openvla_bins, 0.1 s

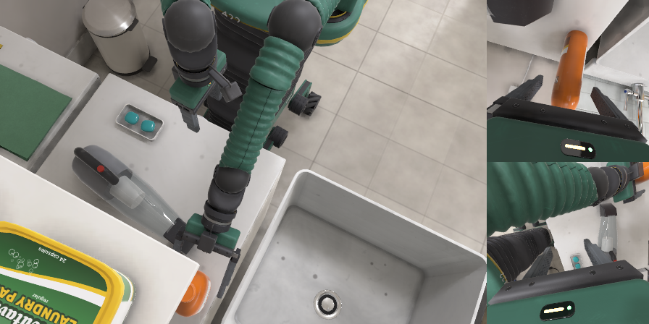R -78 -105 802, -1 32 95, -50 81 -29, 72. L -105 265 889, -31 91 28, 93 35 -10, 110. Camera 1065, 2 -32 -95

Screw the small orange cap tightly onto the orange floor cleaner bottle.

128 128 128 128 128 128 168 132 117 124 128 128 128 255
